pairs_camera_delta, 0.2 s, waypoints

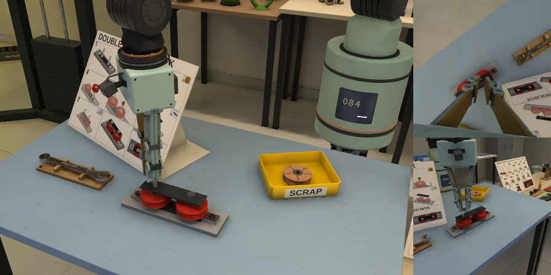R -117 65 898, 0 86 51, -38 -47 79, 16. Camera 635, 0 -86 -52

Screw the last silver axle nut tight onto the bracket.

position x=+2 y=+7 z=+16 rotation rx=+0.5 ry=-7.8 rz=-4.7 grip=-5
